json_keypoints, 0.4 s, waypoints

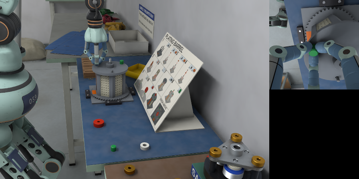R 323 71 139, 1 0 -100, 96 -27 1, 9, tips 0 -12 145, 9 6 145, -12 6 146. Base. Camera 585 -1061 556, -8 90 -43, 99 10 3
{"arm": {"points": [322.2, 70.5, 259.3, 309.5, 74.5, 139.2, 337.0, 66.8, 139.4], "thumb": [0.0, -12.3, 144.8], "index": [9.4, 5.5, 144.6], "middle": [-12.4, 6.0, 145.5]}, "base": [0.0, 0.0, 0.000]}

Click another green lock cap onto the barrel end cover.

{"arm": {"points": [322.8, 70.7, 251.2, 298.4, 78.0, 131.0, 348.7, 63.6, 131.4], "thumb": [-1.0, 16.8, 124.8], "index": [-24.0, -13.9, 113.5], "middle": [24.6, -14.4, 112.1]}, "base": [-0.5, -0.7, 0.000]}
